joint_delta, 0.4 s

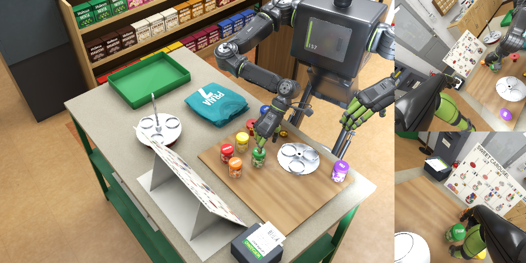R joints 76 15 -86 100 -141 94 -88, 500 5 936, 1 0 -100, 98 -18 0, 41, tips 15 8 124, 15 85 125, 6 44 74, -10 40 66, -21 39 60. L joints 94 61 -56 99 98 -90 2, 466 272 1202, -1 0 -100, -77 64 0, 96, tips 15 12 123, 21 -106 124, 4 -106 125, -13 -107 122, -28 -104 102. Torso joints 439. Base. Camera 1315 395 1955, -51 -46 -73, -62 78 -6

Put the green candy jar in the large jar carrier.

R500504500499500496497501t499500500i500500500m500500500r500500500l500500500 B500500500
